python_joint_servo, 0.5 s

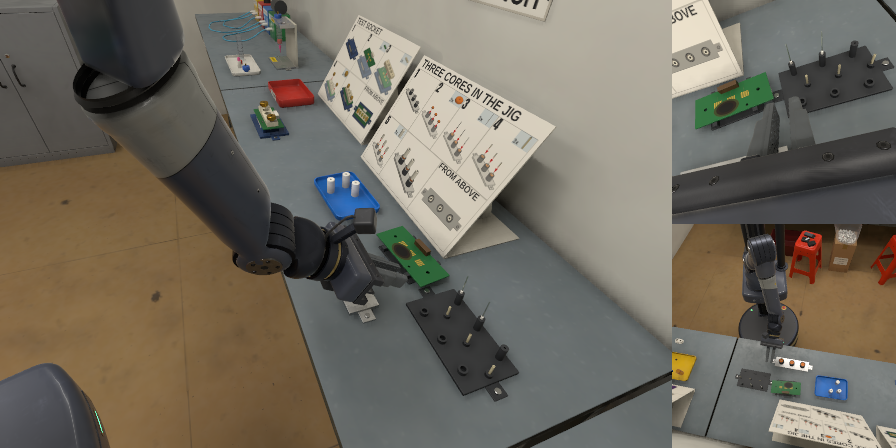R joints -16 49 108 -133 38 -21, 585 51 105, 80 -23 -55, -27 -96 1, 14. Torso joints 530. Base. Camera 288 -196 516, 46 62 -64, 82 -57 3
arm.servo_j([-0.286, 0.848, 1.882, -2.330, 0.665, -0.361])
arm.gripper.move(0.014)
torso.move(0.530)
base.move(0.000, 0.000, 0.000)

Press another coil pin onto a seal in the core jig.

arm.servo_j([-0.054, 0.916, 1.756, -2.556, 0.569, -0.309])
